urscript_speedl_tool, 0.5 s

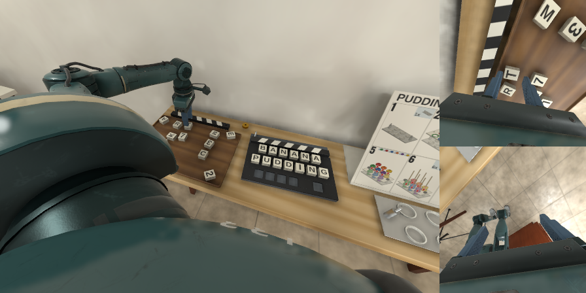R 409 263 -94, 0 100 1, 71 1 -71, 110. L -135 455 577, -2 100 0, -17 -1 -98, 42. Base. Head 45 47. Camera 509, 0 74 68, 100 0 0

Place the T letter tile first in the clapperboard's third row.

speedl(in_tool([0.000, 0.000, 0.000, 0.00, 0.00, 0.00]), a=5) # right
rq_move(0) # right
speedl(in_tool([-0.004, -0.004, 0.012, 0.00, 0.00, 0.00]), a=5) # left
rq_move(157) # left
set_base([0.000, 0.000, 0.000])
set_head([0.00, 0.00])
